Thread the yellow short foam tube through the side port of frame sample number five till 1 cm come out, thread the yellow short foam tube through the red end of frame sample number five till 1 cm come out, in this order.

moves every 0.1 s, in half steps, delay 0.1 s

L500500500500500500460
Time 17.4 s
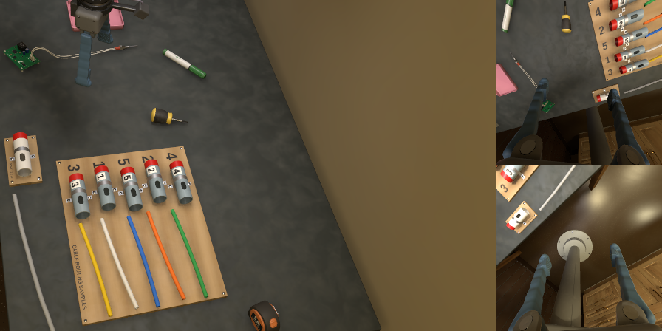C553 R397755411500600500480500402124e348692343 L468759497500600500480500402124e421717563

L502502487500502500460
L506506466500504500460
L511510437500508498500
L515516408500514498500
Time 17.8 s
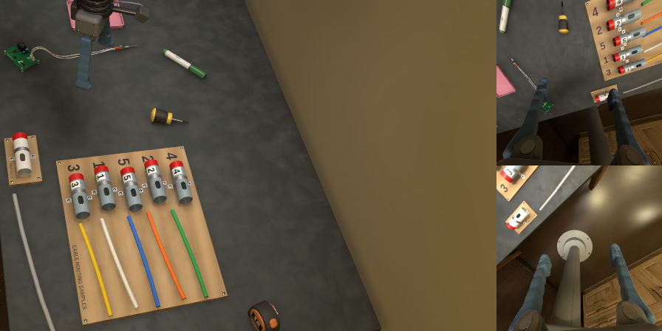C553 R397755411500600500480500402124e348692343 L468760492500600500478500402108e424718559

L516520389499516496460
L518522379499518496460
L520524376499518496460
L519526374497520496481
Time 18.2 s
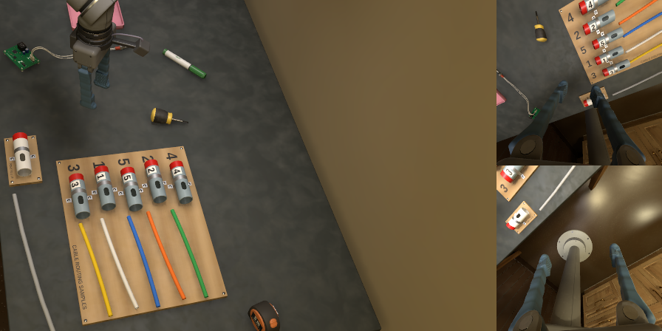C553 R397755411500600500480500402124e348692343 L472764472501600500468500405035e432721542

L519528374497522496500e528532389
L520530376497522496500e522536386
L518532377499522494500
L518534377499524494500
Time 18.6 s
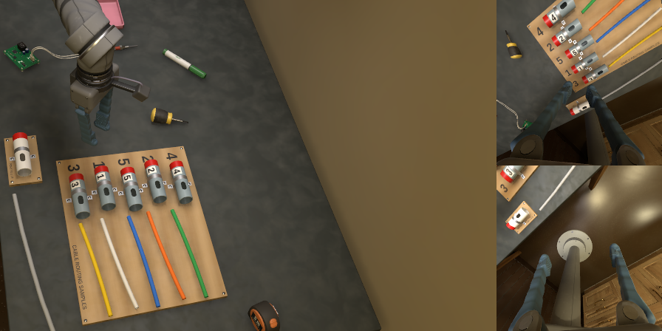C553 R397755411500600500480500402124e348692343 L475769450502600499456500410030e436726522

L518538377497526494500
L520542378497526494500
L521546382497528494500
L519548383497530493500
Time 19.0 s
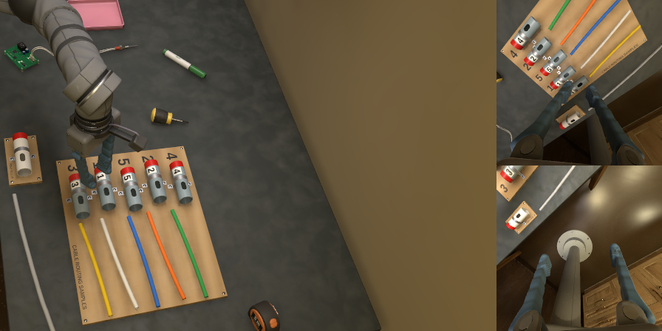C553 R397755411500600500480500402124e348692343 L479776428504600497442500418030e436731500

L517556385499532492500
L518562389499536492500
L517570397497538493500
L515576408496542491500
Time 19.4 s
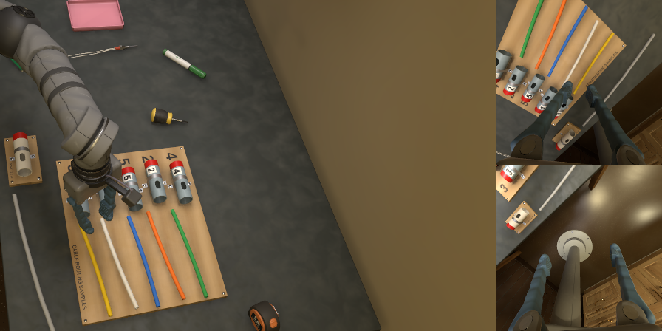C553 R397755411500600500480500402124e348692343 L482787408506600496426501432030e430733479

L515580426496542491500
L512580445496542491500
L510570466497534493500
L507556482497526493500
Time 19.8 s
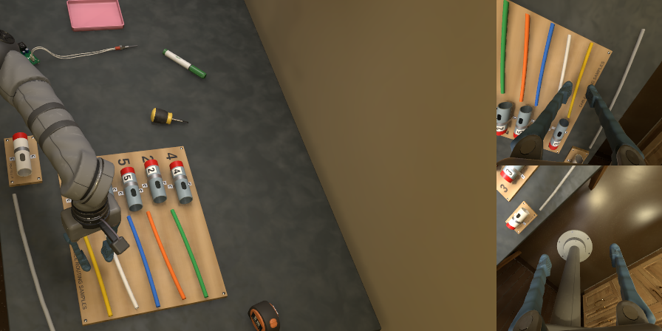C553 R397755411500600500480500402124e348692343 L483800398508599493412503452030e424735466

L505536493499516494500
hold
L502504500500504498500
hold
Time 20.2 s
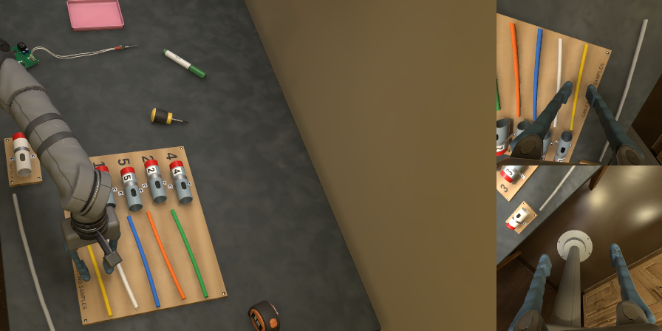C553 R397755411500600500480500402124e348692343 L484805397510599492409505459030e423737465

hold
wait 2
L500502500
L502506500
L504510499
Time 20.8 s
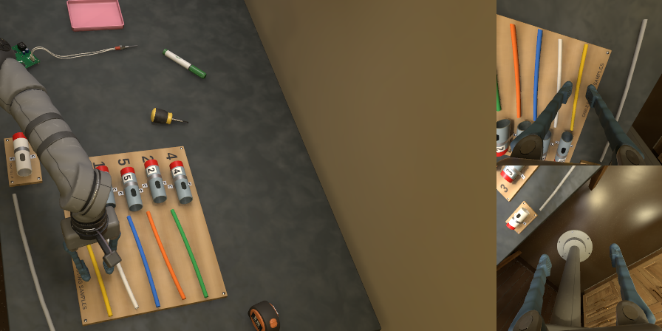C553 R397755411500600500480500402124e348692343 L484805397510599491409505459030e423737466

L504512499
L504512501
L504514499
L504514501
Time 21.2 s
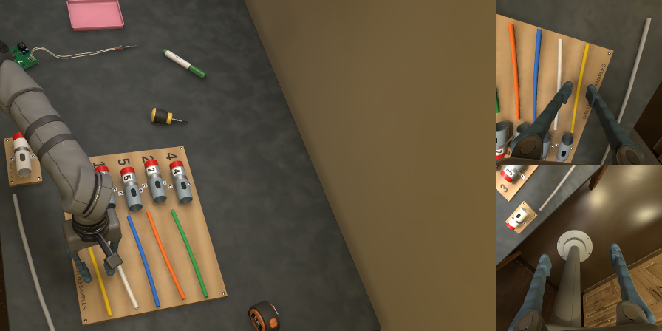C553 R397755411500600500480500402124e348692343 L484807397510599491409505459030e422737464

L504514499
L502512500
L502512500
L500514500
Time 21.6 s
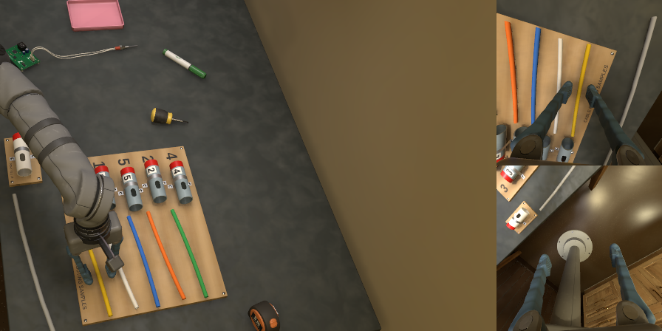C553 R397755411500600500480500402124e348692343 L485810397510599491409505459030e421737462

L500514500
L500500500
hold
hold
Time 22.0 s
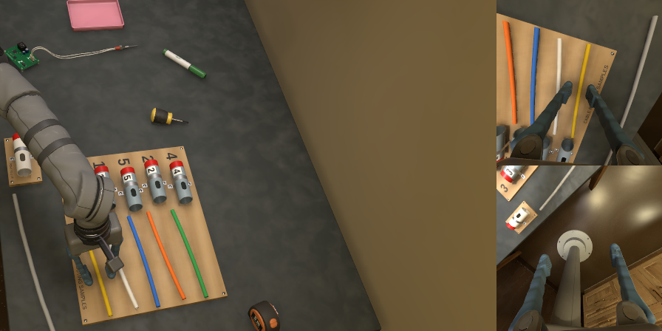C553 R397755411500600500480500402124e348692343 L485810397509599491409505459030e421737462

hold
hold
hold
L500502500500502500470
hold
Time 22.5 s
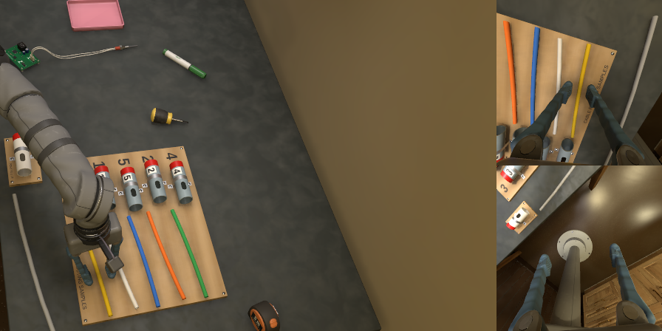C553 R397755411500600500480500402124e348692343 L485810397510599491409505459030e421737462

hold
hold
hold
L500498500
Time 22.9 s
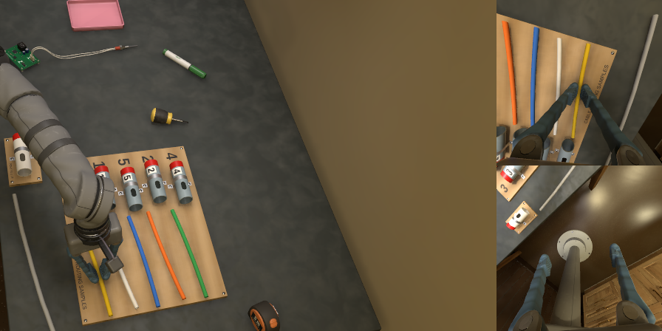C553 R397755411500600500480500402124e348692343 L485810397510599491408505460005e421737462

L502484500498500500500
L502464502494500499500
L509438504487502496500
L514420512481504495500
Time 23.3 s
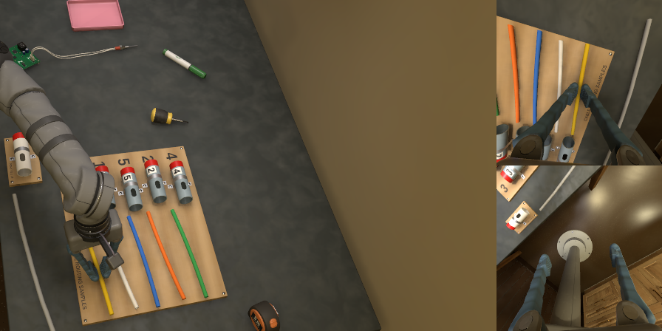C553 R397755411500600500480500402124e348692343 L486804397511599488408505460005e424738468

L528408521475506495500
L543402533468508494500
L557408546464508492500
L565420555462510491500
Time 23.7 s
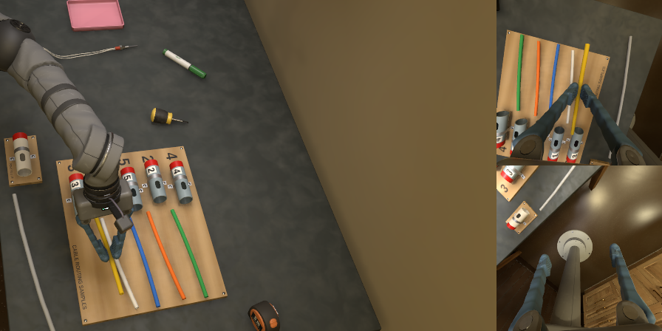C553 R397755411500600500480500402124e348692343 L492788402514594471407503463005e431739485

L564442561460510491500
L559460564459510489500
L544478561464508490500
L528490552470506491500
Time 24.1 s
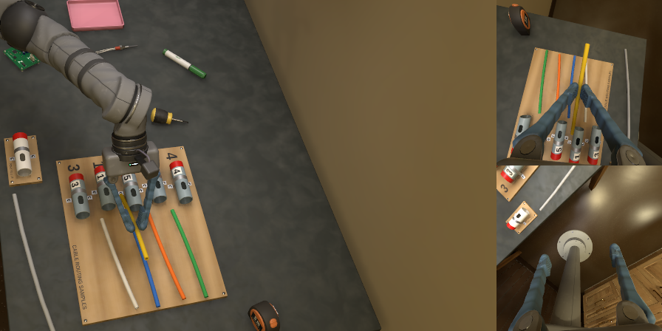C553 R397755411500600500480500402124e348692343 L502779413517584449405500468005e433744503

L511498537476504492500
L502500524483504495500
L498502513
hold
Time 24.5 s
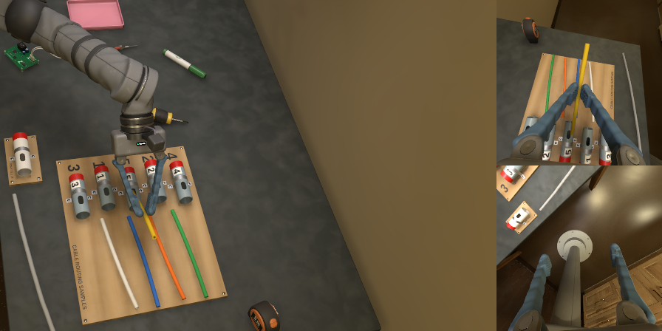C553 R397755411500600500480500402124e348692343 L504779418519577439404500471005e431749512

hold
L500500500
hold
hold
L500500500
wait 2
L501504504
L503510507
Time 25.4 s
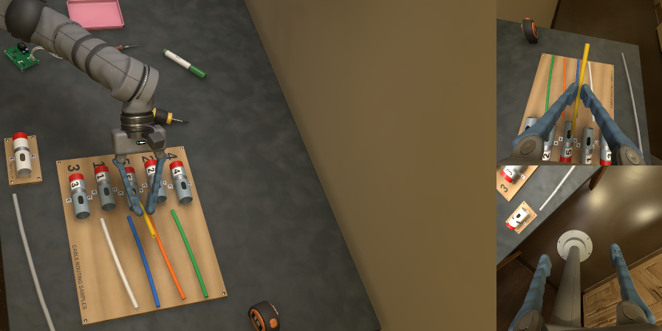C553 R397755411500600500480500402124e348692343 L504779418518577439404500471005e431749512

L504514509
L504516509
L503516507
L503518507
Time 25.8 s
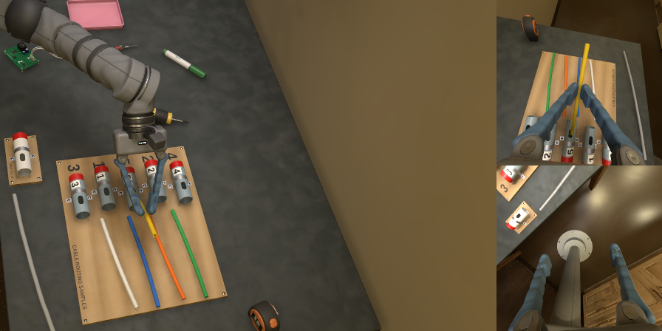C553 R397755411500600500480500402124e348692343 L504782420518577438404500471005e431750513

L502516510
L498516513
L497516515e496504521
L493518518
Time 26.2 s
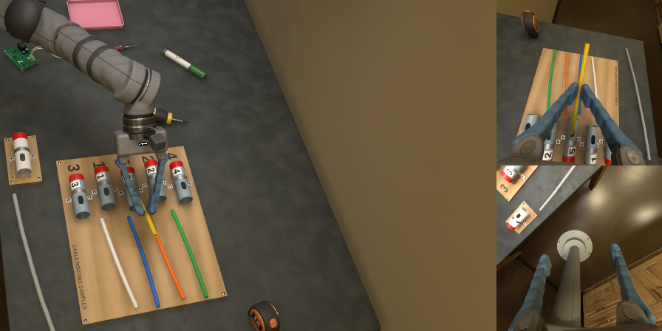C553 R397755411500600500480500402124e348692343 L504785422519577439404500471005e430751515

L492522522504500501500
L491528526507500503500
L491534528513500504500
L490538532517500505500
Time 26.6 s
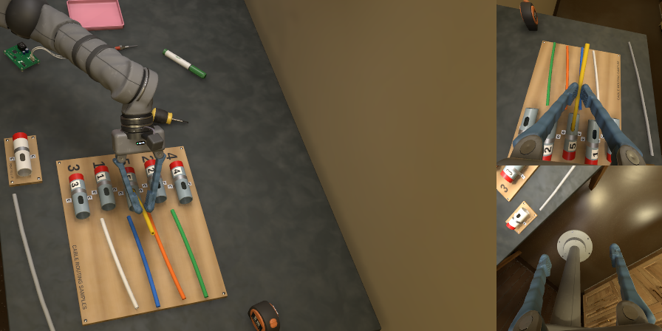C553 R397755411500600500480500402124e348692343 L503789426518579441404500471005e429752518

L490538534517500505500
L489536537515500505500
L487532539
L487528539
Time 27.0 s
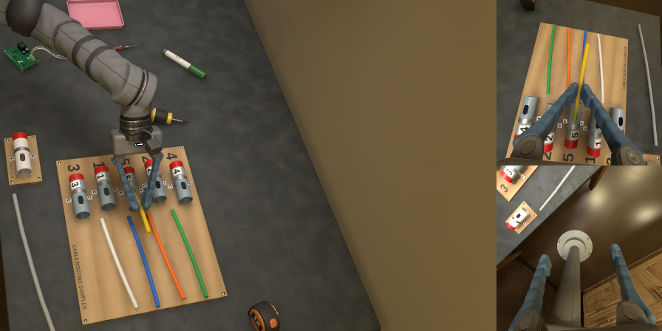C553 R397755411500600500480500402124e348692343 L501796432516584449404500471005e429752521

L490520534
L493514526
L495510515
hold
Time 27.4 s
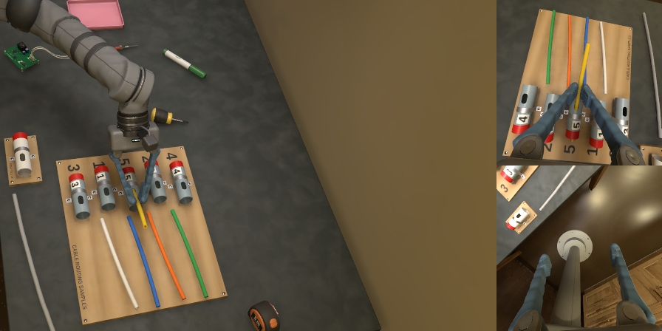C553 R397755411500600500480500402124e348692343 L499799437515585449404500471005e427754526

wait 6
L500500500500500500525
hold
hold
hold
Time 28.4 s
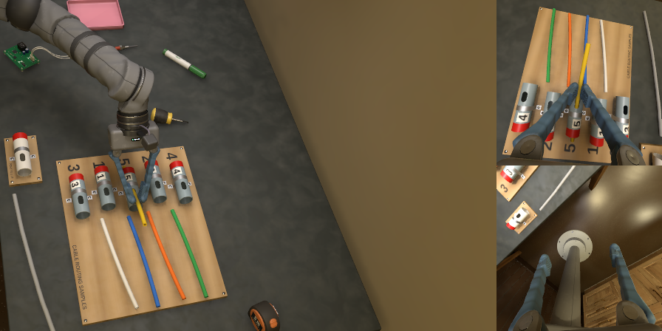C553 R397755411500600500480500402124e348692343 L499799438515585449404500471029e427754526

hold
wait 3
L498498500
L497486507
L495470515
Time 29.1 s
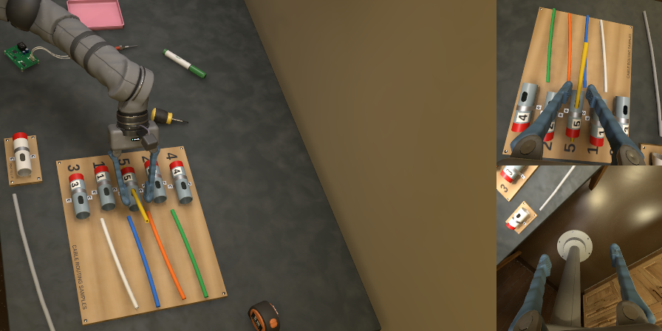C553 R397755411500600500480500402124e348692343 L499798438515585449404500471030e427754526

L494448523
L493432528
L493414528
L492406524
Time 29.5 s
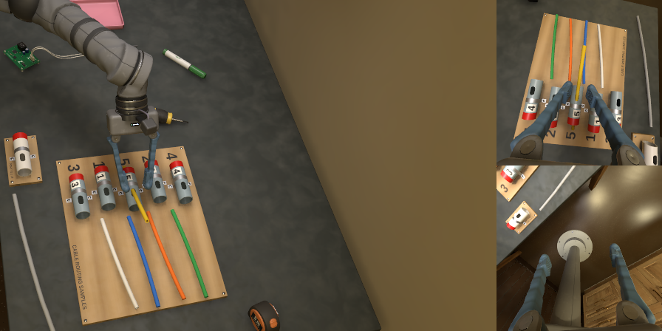C553 R397755411500600500480500402124e348692343 L498787442516585449404500471030e428749532

L493410518
L496420513
L498440509
L499458506
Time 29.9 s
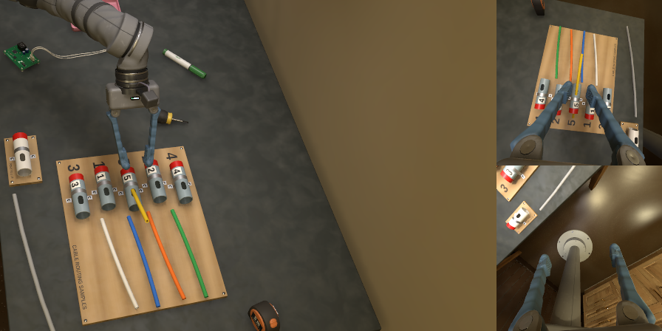C553 R397755411500600500480500402124e348692343 L497773445516585449404500471030e430743534

L500478502
L500490500
hold
hold
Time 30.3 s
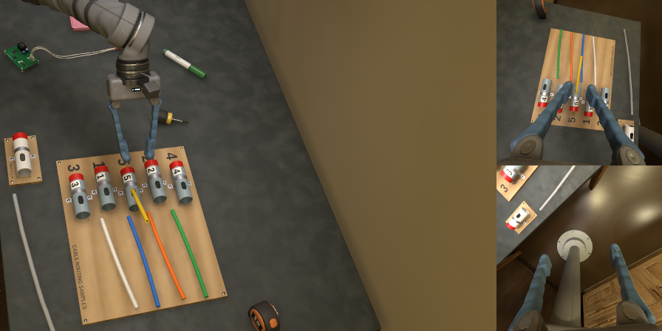C553 R397755411500600500480500402124e348692343 L497770445515585449404500471030e430741534

hold
hold
hold
hold
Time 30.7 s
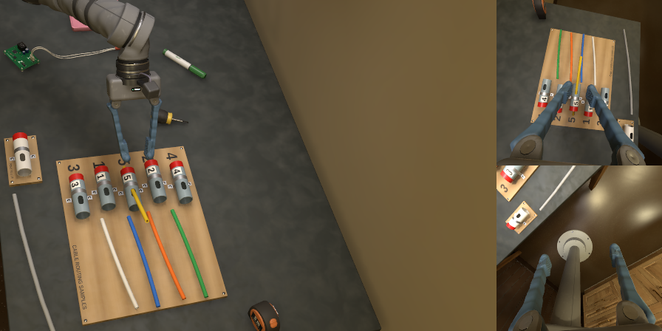C553 R397755411500600500480500402124e348692343 L497770445515585449404500471030e431741534

hold
hold
hold
